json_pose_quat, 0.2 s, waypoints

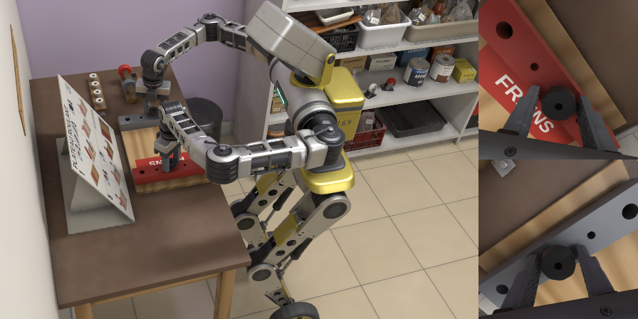R 458 -274 885, 0 0 -100, -96 29 0, 44. L 437 -14 886, 0 0 -100, 71 71 0, 45. Base. Camera 628 1261 2169, -22 -68 -70, -97 23 8
{"right": {"position": [0.458, -0.274, 0.885], "rotation": [0.001, -0.596, 0.803, 0.000], "gripper": 0.044}, "left": {"position": [0.437, -0.014, 0.886], "rotation": [0.000, -0.383, -0.924, 0.000], "gripper": 0.045}, "base": [0.000, 0.000, 0.000]}

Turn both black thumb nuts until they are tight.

{"right": {"position": [0.458, -0.273, 0.885], "rotation": [0.001, -0.612, 0.791, 0.000], "gripper": 0.045}, "left": {"rotation": [0.000, -0.369, -0.929, 0.000]}, "base": [0.001, 0.000, 0.000]}
